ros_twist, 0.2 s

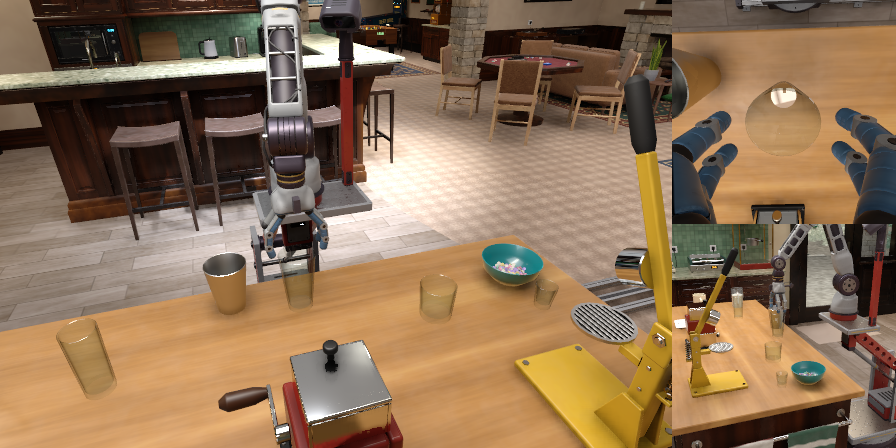R 588 -77 175, 1 0 -100, 0 100 0, 100, tips 18 -58 146, 18 58 147, -18 58 147, -18 -58 147. Base. Camera 1404 -209 673, -85 24 -48, 28 96 -2

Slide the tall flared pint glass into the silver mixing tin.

twist: {linear: {x: -0.003, y: -0.002, z: -0.018}, angular: {x: 0.00, y: 0.00, z: 0.00}}
gripper: {position: 0.099}
thumb: {thumb_x: 0.000, thumb_y: 0.019, thumb_z: 0.003}
index: {index_x: 0.000, index_y: -0.007, index_z: 0.002}
middle: {middle_x: 0.000, middle_y: -0.007, middle_z: 0.002}
ring: {ring_x: 0.000, ring_y: 0.007, ring_z: 0.002}
cmd_vel: {linear: {x: 0.000, y: 0.000}, angular: {z: 0.00}}
